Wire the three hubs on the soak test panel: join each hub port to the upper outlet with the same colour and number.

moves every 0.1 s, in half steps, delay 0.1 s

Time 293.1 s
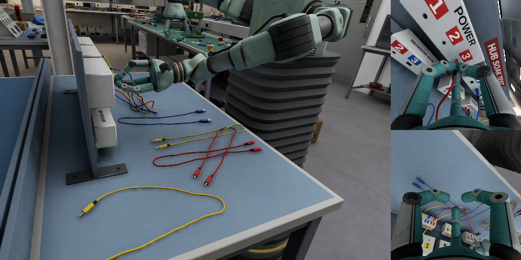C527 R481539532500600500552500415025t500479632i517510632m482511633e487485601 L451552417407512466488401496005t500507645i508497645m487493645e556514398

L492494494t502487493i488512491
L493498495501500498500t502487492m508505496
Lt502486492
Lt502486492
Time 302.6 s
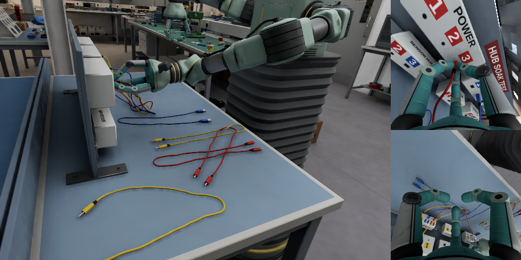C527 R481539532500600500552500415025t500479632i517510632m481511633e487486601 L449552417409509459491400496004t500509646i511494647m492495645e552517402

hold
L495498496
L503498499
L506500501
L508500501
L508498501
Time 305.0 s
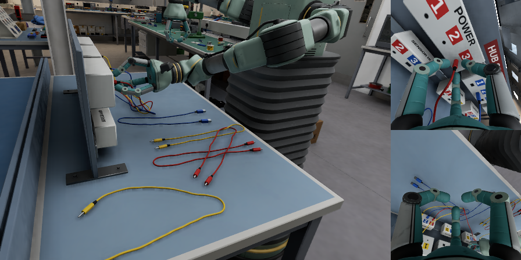C527 R482540529500600500552500414025t500479632i517510632m482511633e486486600 L451552418410509458492400496026t500521646i518489647m482490646e553517401

R556536389500506500500 L530496511
R560536380500506500500 L548488521
R563538379500506500500 L569468527e525494478
R562536381499506502500 L582436533500504500500e533472469
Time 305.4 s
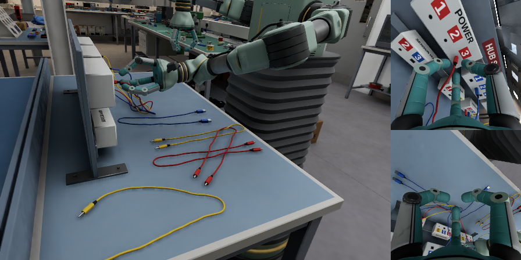C527 R491546510500600501548500413025t500479632i517510632m482511633e480489582 L456552420410509458491400496026t500521646i518489647m482490646e555518399

R564538382499506502500 L593422521500510500500
R561538383497506501500 L606432496500512500500
R561542385498506499500 L615462465500512500500
R557550387498508499500 L617490441502512501500
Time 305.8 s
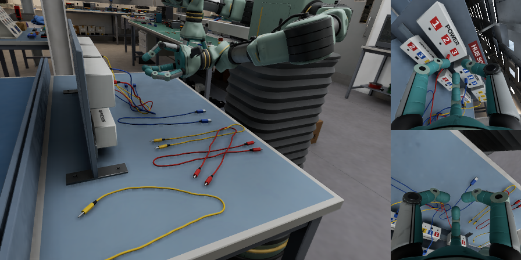C527 R502553489500600501545501411025t500479632i517510632m482511633e478494557 L473540423407510463491400497026t500521646i518489647m482490646e564513392

R549572406 L607510433500512500500e630484441
R536596433 L595514436500510500500e623482453
R520612463 L573512453500508500500
R510610487 L549508471
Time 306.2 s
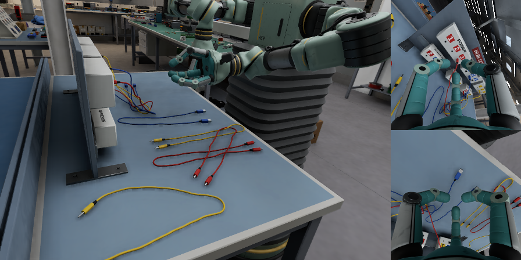C527 R510567473500600501542501409025t500479632i517510632m482511633e482503538 L491542411405510470491400497026t500521646i518489647m482490646e586510381

R504592502 L527504488
R500564504 L513498495
R500536504
R501516503
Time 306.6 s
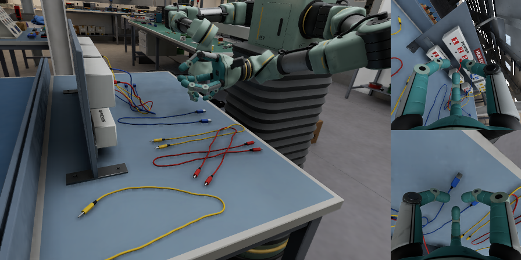C527 R510583472500600500542500409025t500479632i517510632m482511633e483515536 L496543408405510471491401497026t500521646i518489647m482490646e596509378

hold
hold
hold
L500498504
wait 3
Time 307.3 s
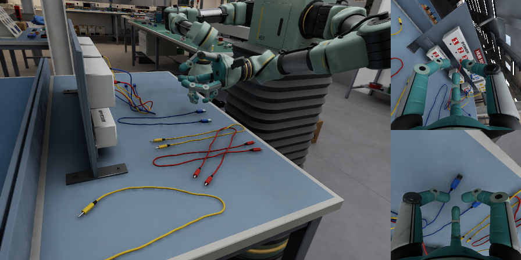C527 R510584472500600500542500409025t500479632i517510632m482511633e483516536 L496543408405510471491401496026t500521646i518489647m482490646e596509378

hold
hold
L500496504
R498496504 L499496506
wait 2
R501498503
hold
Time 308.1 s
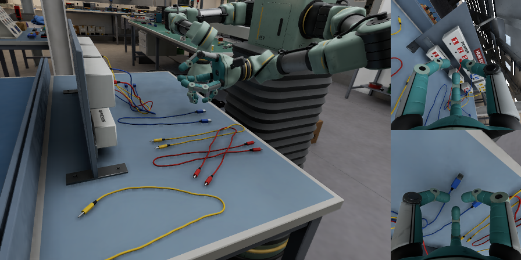C527 R510584472500600500542500409025t500479632i517510632m482511633e483516536 L496543408405510471491400497026t500521646i518489647m482490646e596509378

hold
R507506505500502500500
R513514510
R524532519500504500500
R529544523499504502500
R526548520e505536504
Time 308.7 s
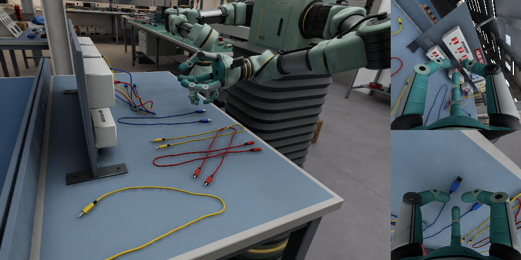C527 R512586473500600500541500409025t500479632i517510632m482511633e483518536 L496543408405510471491401496026t500521646i518489647m482490646e596509378

R518540514e504526502
R508528506e503516499
R505520504
R501512503
